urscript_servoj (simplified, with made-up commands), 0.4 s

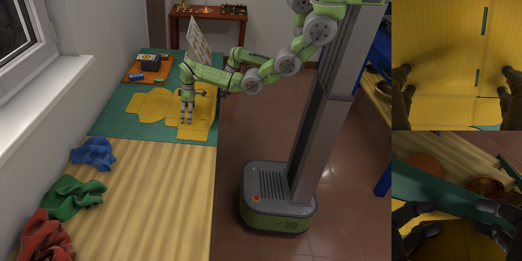R joints -6 -21 16 110 35 -99 -82, 432 -142 12, 37 12 -92, -46 89 -7, 48, tips 18 -32 130, 18 32 131, -18 32 131, -18 -32 131. L joints -14 28 6 63 41 -120 -35, 575 73 14, 1 0 -100, 0 100 0, 126, tips 18 74 146, 18 -74 146, -18 -74 146, -18 74 147. Torso joints 742. Base. Camera 420 1299 877, 7 -78 -62, -99 -11 2
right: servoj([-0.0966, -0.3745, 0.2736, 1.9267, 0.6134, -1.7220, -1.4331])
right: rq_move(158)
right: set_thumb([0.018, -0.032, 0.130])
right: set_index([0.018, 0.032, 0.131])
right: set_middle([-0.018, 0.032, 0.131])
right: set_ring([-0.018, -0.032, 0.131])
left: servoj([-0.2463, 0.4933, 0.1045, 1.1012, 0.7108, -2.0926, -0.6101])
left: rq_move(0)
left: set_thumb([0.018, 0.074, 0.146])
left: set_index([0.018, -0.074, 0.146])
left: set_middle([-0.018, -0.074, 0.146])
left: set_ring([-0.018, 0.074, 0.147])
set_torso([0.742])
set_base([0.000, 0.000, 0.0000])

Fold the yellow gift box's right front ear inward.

right: servoj([-0.1263, -0.2344, 0.3189, 1.8009, 0.7255, -1.9928, -1.7370])
right: rq_move(170)
right: set_thumb([0.018, -0.030, 0.131])
right: set_index([0.018, 0.027, 0.129])
right: set_middle([-0.018, 0.027, 0.129])
right: set_ring([-0.018, -0.028, 0.129])
left: servoj([-0.2457, 0.4984, 0.0836, 1.0833, 0.6886, -2.0503, -0.6350])
left: rq_move(16)
left: set_thumb([0.017, 0.066, 0.149])
left: set_index([0.018, -0.067, 0.149])
left: set_middle([-0.018, -0.070, 0.148])
left: set_ring([-0.018, 0.069, 0.149])
set_torso([0.741])
set_base([0.000, 0.000, 0.0002])
